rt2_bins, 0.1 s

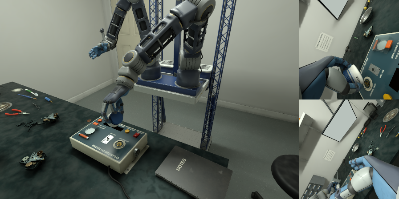R 512 -271 1174, 56 81 17, 79 -45 -41, 81, tips 13 -10 103, 18 89 104, 3 90 105, -11 90 102. L 791 62 1008, 22 18 -96, -96 22 -18, 40, tips 13 -14 105, 20 -67 105, 6 -66 105, -8 -36 47. Camera 1133 425 1338, -75 -46 -48, -51 86 -3

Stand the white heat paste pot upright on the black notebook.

0 128 128 128 128 128 128 0 128 128 128 128 128 128 128 128 128 128 128 128 126 147 127 142 127 127 175 128 128 128 128 128 128 128 128 128 128 128 128
